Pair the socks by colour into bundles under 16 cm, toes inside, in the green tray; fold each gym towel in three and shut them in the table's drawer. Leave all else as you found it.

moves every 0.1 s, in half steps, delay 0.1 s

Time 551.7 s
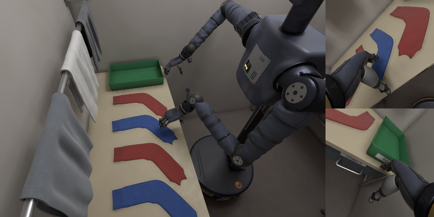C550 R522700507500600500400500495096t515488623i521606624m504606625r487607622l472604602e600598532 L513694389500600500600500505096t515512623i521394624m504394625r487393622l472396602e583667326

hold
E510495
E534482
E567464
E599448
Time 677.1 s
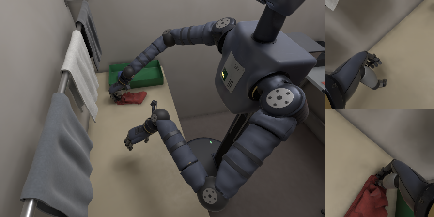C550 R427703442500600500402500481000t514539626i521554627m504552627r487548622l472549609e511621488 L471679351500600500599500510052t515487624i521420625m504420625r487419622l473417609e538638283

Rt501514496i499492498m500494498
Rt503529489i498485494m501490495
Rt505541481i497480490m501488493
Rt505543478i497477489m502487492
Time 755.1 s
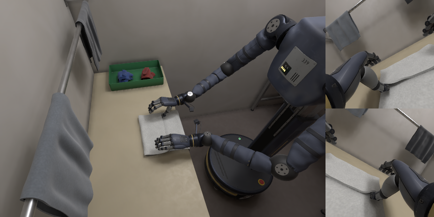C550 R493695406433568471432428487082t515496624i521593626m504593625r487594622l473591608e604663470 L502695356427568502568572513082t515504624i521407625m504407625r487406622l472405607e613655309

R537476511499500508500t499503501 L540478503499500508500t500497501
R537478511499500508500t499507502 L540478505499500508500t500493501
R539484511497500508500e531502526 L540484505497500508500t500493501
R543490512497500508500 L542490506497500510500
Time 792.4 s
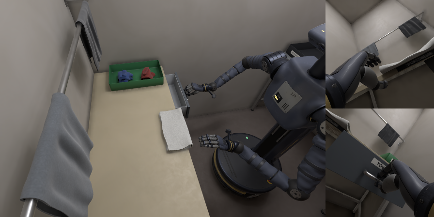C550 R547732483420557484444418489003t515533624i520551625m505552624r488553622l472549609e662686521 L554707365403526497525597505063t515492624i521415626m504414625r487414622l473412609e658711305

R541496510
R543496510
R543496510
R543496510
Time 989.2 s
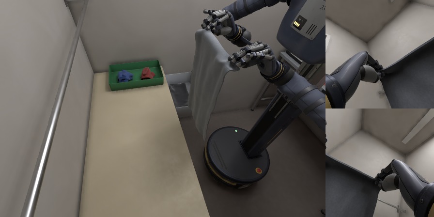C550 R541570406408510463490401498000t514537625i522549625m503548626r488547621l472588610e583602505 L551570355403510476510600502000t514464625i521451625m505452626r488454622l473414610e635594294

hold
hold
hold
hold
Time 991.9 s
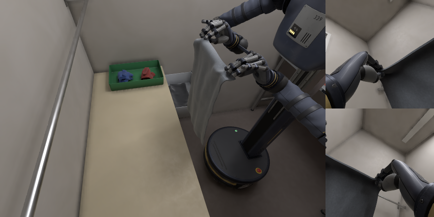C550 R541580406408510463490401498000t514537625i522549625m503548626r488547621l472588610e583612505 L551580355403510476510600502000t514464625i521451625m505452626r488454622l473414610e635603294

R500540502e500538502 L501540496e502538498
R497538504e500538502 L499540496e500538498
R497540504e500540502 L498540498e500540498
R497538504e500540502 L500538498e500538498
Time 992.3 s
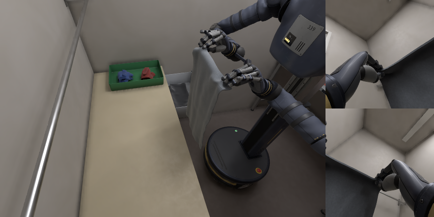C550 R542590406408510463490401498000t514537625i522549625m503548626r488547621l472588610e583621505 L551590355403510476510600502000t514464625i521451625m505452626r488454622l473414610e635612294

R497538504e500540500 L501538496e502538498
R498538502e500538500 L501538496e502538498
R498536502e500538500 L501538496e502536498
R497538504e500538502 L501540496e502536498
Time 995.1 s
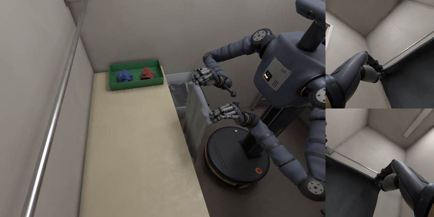C550 R541635406408511462489401497000t514537625i522549625m503548626r488547621l472588610e582667505 L551635355403511477510599502000t514464625i521451625m505452626r488454622l473414610e634659293

R458506494503502486500 L459506490502498488500
R449510492503500482500 L449510488503500484500
R443512489504500480500e479482490 L445512488504500480500
R441510491504502480500e478480488 L443510487502500478500
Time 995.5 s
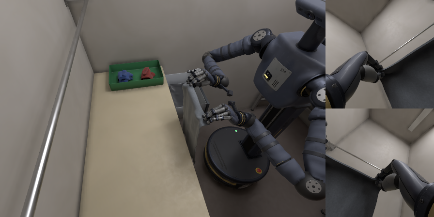C550 R533637404410520463480402496000t514538625i522549625m503548626r488547621l472588610e580665504 L542637354405520477520598504000t514464625i521451625m505452626r488454622l473414610e631658294

R441512491504502480500e480482488 L441512487502500480500
R441514491504500480500 L441514487503500482500
R439516490503500482500 L443516487503500482500e472486507
R441516491503502482500 L443516487503498482500e472486507
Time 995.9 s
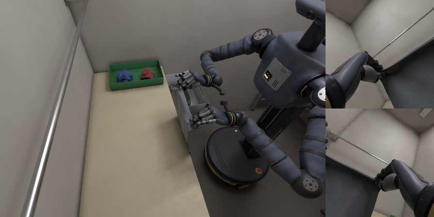C550 R520640402414535463465406493000t514538625i522549625m503548626r488547621l472588610e576662501 L530640352409535477534594506000t515464625i521451625m505452626r488454622l473414610e626656295

R441516491503502482500 L443516487503498482500e474488509
R441518491503500484500 L443518487503500482500e474488509
R443520491503500484500 L443520487503500484500
R443520491503502486500 L443520487503500486500
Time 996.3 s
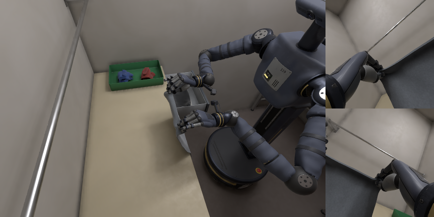C550 R508645399419546465454412491000t514538624i521549625m503548626r488547621l472588610e572658498 L518645349415547478546588509000t515464625i521451625m505452626r488454622l473414610e619653297

R443522491503502486500 L445520488502500488500
R443524491502500488500e485484481 L445524488502500488500
R443524491502500490500e485484481 L445524488502500490500
R445526492502500490500e486490477 L445524488502500490500
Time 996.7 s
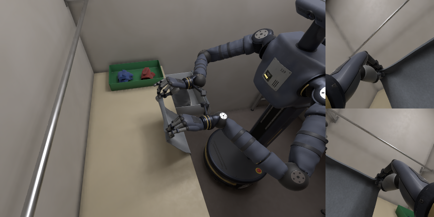C550 R496650397424555466445417489000t514538624i521549625m503548626r488547621l472588610e569656493 L506650347420556479555583511000t515464625i521451625m505452626r488454622l473414610e614652301

R445526492502502490500e488492475 L447526488502500490500
R445526492502502490500e489490473 L447526488502500490500
R445526492501500492500e487488471 L447528488501500492500
R445526492501500492500 L447526490501500492500
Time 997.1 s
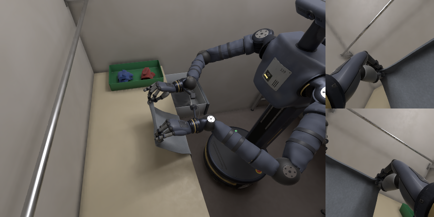C550 R484656395428561466439422488000t514538624i521549625m503548626r488547621l472588610e566654488 L494656345424562480561578512000t515464625i521451625m505452626r488454622l473414610e608651305

R444528494501502492500 L447528490501498494500
R447528492501502494500 L447528488501498494500e470494529
R447530492501500496500 L447528488501500494500e470490529
R447528492501500494500 L447528488501500494500
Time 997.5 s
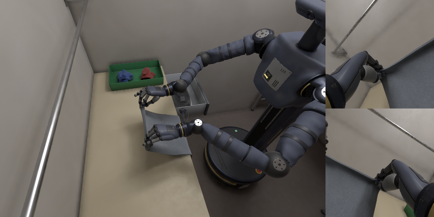C550 R473662393432565467435425488000t514538624i521549625m503548626r488547621l472588610e564652480 L482662343428566481565575513000t515464625i521451625m505452626r488454622l473414610e602650311

R449528492503502494500 L449530488499500494500
R452526493503502496500 L455526490499500496500
R458524494501500496500 L463522491501500496500
R470514496 L473514493
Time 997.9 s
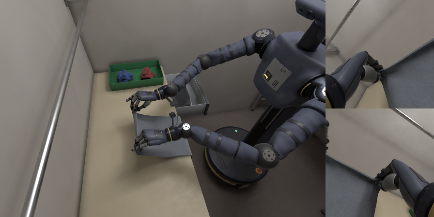C550 R462669390434568468432428487000t514538624i521549625m503548626r488547621l472588610e563651470 L471668340430569481568572513000t515464625i521451625m505452625r488454622l473414610e596649319

R484508499500502498500 L483508495
R493504503
R497502504
hold
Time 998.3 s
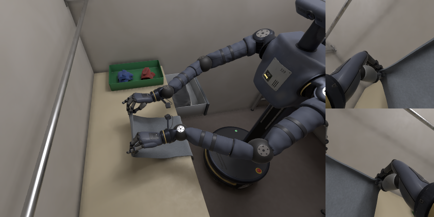C550 R458671390435569468431429487000t514538624i521549625m503548626r488547621l472588610e563650465 L467671339431570482569571513000t515464625i521451625m505452625r488454622l473414610e593649323

hold
hold
hold
R496500501 L496500497
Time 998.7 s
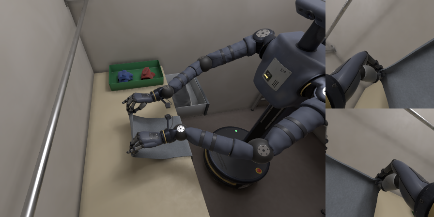C550 R458671390435569468431429487000t514538624i521549625m503548626r488547621l472588610e563650465 L467671339431570482569571513000t515464625i521451625m505452625r488454622l473414610e593649323

R492500500 L493500497
R486498499 L489498496
R480498498 L483498495500498498500
R476496498 L477498494
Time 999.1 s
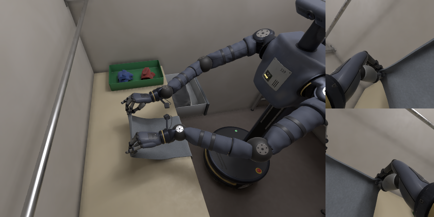C550 R456671389435569468431429487000t514538624i521549625m503548626r488547621l472588610e562649463 L466671339431570482569571513000t515464625i521451625m505452625r488454622l473414610e592648325

R472494497 L475498493
R472496497502500500500 L477496494
R478498496 L481498492
R486498499 L489498494
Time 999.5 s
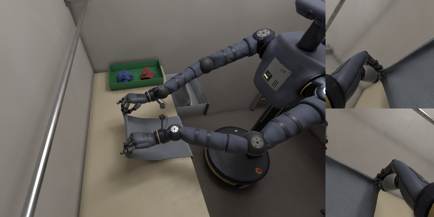C550 R450670388435569468431429487000t514538624i521549625m503548626r488547621l472588610e562645454 L460670338432571482569571514000t515464625i521451625m505452625r488454622l473414610e588646331

R492498500500500500500 L493498497
R496498501
L500500498498500498500
hold
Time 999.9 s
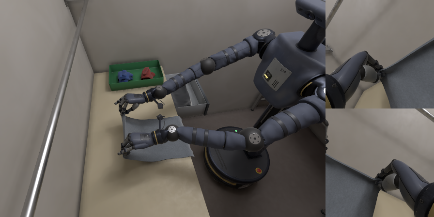C550 R448670388435569468431429486000t514538624i521549625m503548626r488547621l472588610e563643449 L458670338432571481569571514000t515464625i521451625m505452625r488454622l473414610e587645333

L501500496500500500500
hold
L500500498
hold
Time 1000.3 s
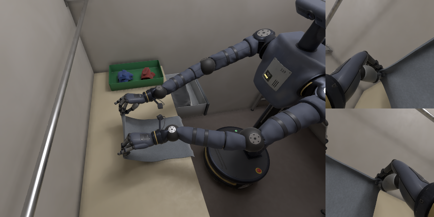C550 R448670388435569468431429486000t514538624i521549625m503548626r488547621l472588610e563643449 L458670338432571482570570514000t515464625i521451625m505452625r488454622l473414610e587644333

L502500498
R504500503 L504502499
R509502504 L509504498
R515506507 L516506501
R523510506 L524510502e516510470
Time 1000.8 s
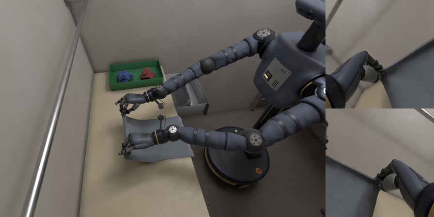C550 R450670388435569468431429486000t514538624i521549625m503548626r488547621l472588610e562644452 L460670338432571481570570514000t515464625i521451625m505452625r488454622l473414610e587645332

R529514508 L530512504
R533516508e501520549 L534516504
R535516511e502520545 L534518504
R533516510e507522538 L532516504
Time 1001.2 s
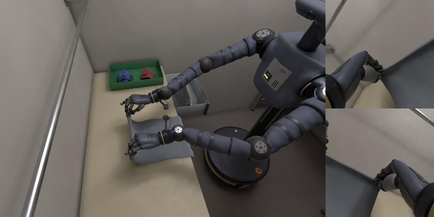C550 R456673389435569468431429486000t514538624i521549625m503548626r488547621l472588610e563649461 L466673339432571481570570514000t515464625i521451625m505452625r488454622l473414610e591648326

R533518508 L534518504
R531520508 L534520504
R531522508 L532522502
R531522508 L532520504
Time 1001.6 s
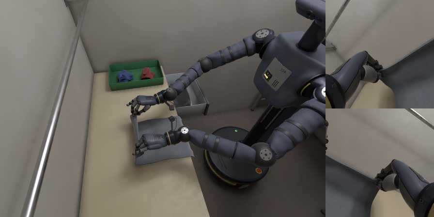C550 R463677391435569468431429486000t514538624i521549625m503548626r488547621l472588610e565654469 L473677341432571481570570514000t515464625i521451625m505452625r488454622l473414610e596652321

R531522508 L532520504
R531522510 L532522504
R529522509 L532524504
R527522507e510514520 L530524504e519510485
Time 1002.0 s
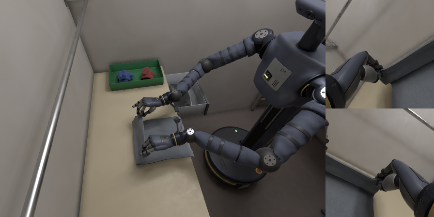C550 R470682392435569468431429486000t514538624i521549625m503548626r488547621l472588610e567659474 L480682342432571482570570514000t515464625i521451625m505452625r488454622l473414610e601657317

R527524507e510514520 L530524504
R529524508e513518519 L530524502
R529524508e515518517 L530524504
R529524508 L530524504
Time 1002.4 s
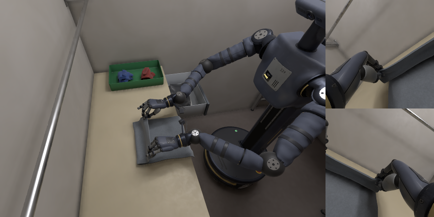C550 R477687393435569468431429486000t514538624i521549625m503548626r488547621l472588610e570663478 L487687343432571482570570514000t515464625i521451625m505452625r488454622l473414610e605659315

R529524508 L530524504
R529524508 L530524504
R529524509 L530522504
R529524509 L532524504
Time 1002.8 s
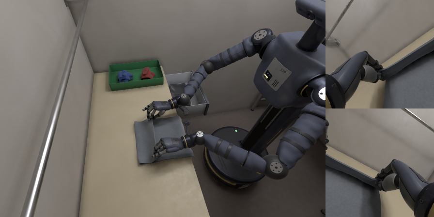C550 R483692395435569468431429486000t514538624i521549625m503548626r488547621l472588610e574667481 L493692344432571482570570514000t515464625i521451625m505452625r488454622l473414610e610663313

R529522508 L532522504
R529522508 L530522504
R525520507e512510514 L526520501
R521518506e508506512 L524518502
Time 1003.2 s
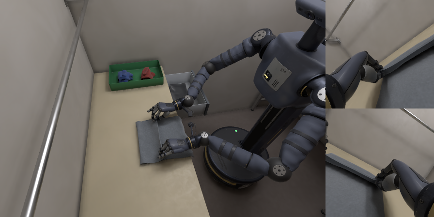C550 R490697396436569468431429486000t514538624i521549625m503548626r488547621l472588610e578671484 L499697346432571482570570514000t515464625i521451625m505452625r488454622l473414610e614666312

R515512505 L516514501
R509508504 L510506500
hold
L503502496
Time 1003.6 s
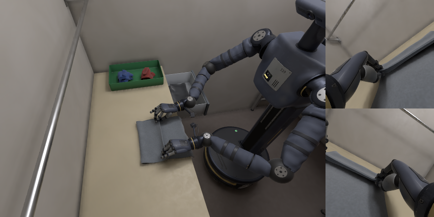C550 R493699397436569468431429486000t514538624i521549625m503548626r488547621l472588610e579672485 L503699346432571482570570514000t515464625i521451625m505452625r488454622l473414610e617668311

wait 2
R501500504 L500500500
R501500506 L500500502
R499500508 L502502502e496496499
R499500506 L502502502
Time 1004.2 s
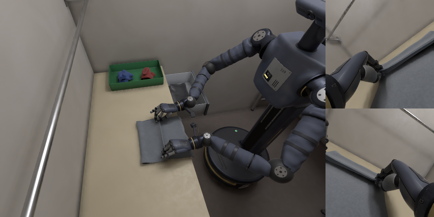C550 R493700397436569468431429486000t514538624i521549625m503548626r488547621l472588610e579673486 L502699347432571482570570514000t515464625i521451625m505452625r488454622l473414610e617668311

hold
R499502504
hold
hold
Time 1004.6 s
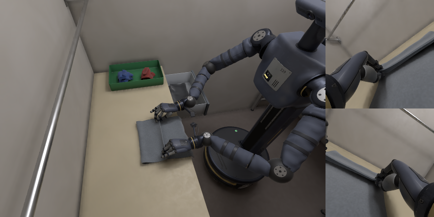C550 R493700397436569468431429486000t514538624i521549625m503548626r488547621l472588610e579673486 L503700347432571481570570514000t515464625i521451625m505452625r488454622l473414610e616667311

Rm502489494 Lr500499500l500501500
Rt504527488i498487494m501495496r499504501l500495501 Lt504472487i499512494m500505496r499495500l499505501
Rt502508496i499504500m501508499r499509501l501488502 Lt502490496i500498499m499493499r499488500l499511501
Rt501494500i499507499m500515501r499515500l501482500 Lt500504499i499488500m500490499r500485500l500517499
Rt501491501i499514501m501513500r500512500l501485498 Lt499508500i498487500m500487500r500491500l501511499
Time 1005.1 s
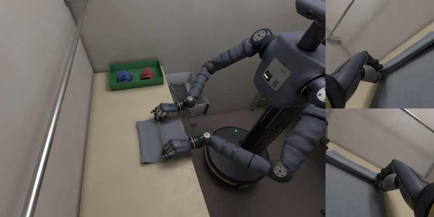C550 R493700398436569468431429486000t514539624i522551626m503550625r487550622l472580612e579673486 L503700347432571481570570514000t516462624i523448626m504450625r487448622l472420611e616667311

Rt501490501i500512499m501509500l501491497 Lt499510501i498489499m500489501r501494500l500507499
Rt500495500i500507500m501503499r501504500l500498498 Lt500505501i499496500m500494501r500497500l500503500
Rt500499500i500501500 Lt500501500m500499500
Rt500501500i500498500 Li501502500m500501500
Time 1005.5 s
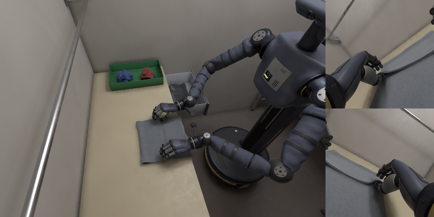C550 R492700398435569468431429486020t515529624i521565625m504564625r487563622l473565609e579673487 L503700347432571481570570514020t515470625i520435625m504436625r488437622l472433609e616667311

Li501501500
hold
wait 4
R504498501 L502500500
R506498501 L506498501
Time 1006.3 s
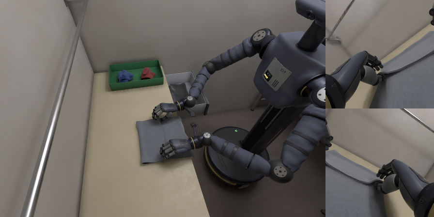C550 R493700398435569468431429486018t515530624i521563625m504564625r488564622l473566609e579673487 L503700347432571481570570514018t515470624i521437625m504437625r487436622l472434610e616667311

R509498504 L512498502
R516496503 L516496503
R522496504 L520496504
R524496504 L524496504
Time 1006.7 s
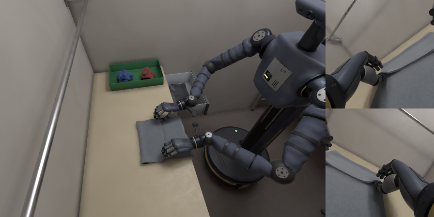C550 R495699398435569468431429486018t515530624i521563625m504564625r488564622l473566609e580673488 L505699348432571481570570514018t515470624i521437625m504437625r487436622l472434610e617667310

R524496504 L524496504
R522494504 L522494504
R520496504 L520496504
R518496503 L518496503
